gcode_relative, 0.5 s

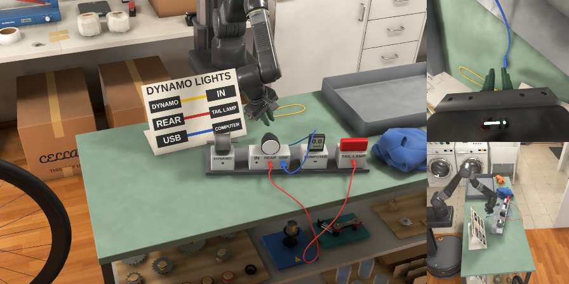R 536 -23 81, -16 42 -90, 33 -83 -44, 14. Base. Camera 1861 -657 1041, -77 25 -59, 32 95 -1

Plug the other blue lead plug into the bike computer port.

G91 G1 X0.6 Y-0.3 Z-49.5 A-0.5 B0.2 C0.3 S14.0
